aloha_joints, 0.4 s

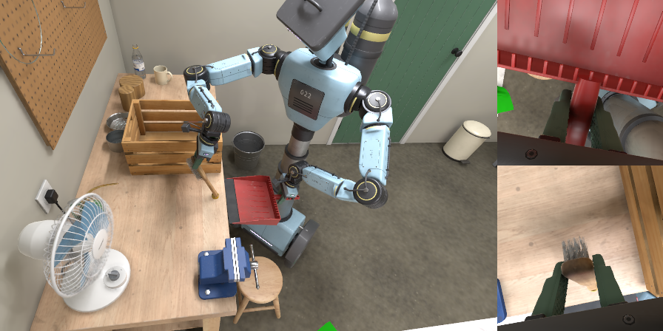R joints 78 33 -80 97 60 -101 105, 517 -193 1074, 25 -26 -93, -71 -70 1, 30. L joints 59 31 -115 119 32 -65 62, 258 79 820, 16 -15 -98, -70 -72 0, 22. Torso joints 402. Camera 1022 337 1851, -59 -35 -73, -60 79 11
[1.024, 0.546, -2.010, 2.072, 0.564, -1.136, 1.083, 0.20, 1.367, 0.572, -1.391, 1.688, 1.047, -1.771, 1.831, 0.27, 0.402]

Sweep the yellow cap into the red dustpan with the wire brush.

[1.023, 0.550, -2.010, 2.077, 0.553, -1.135, 1.086, 0.00, 1.358, 0.532, -1.387, 1.738, 1.051, -1.815, 1.908, 0.00, 0.402]
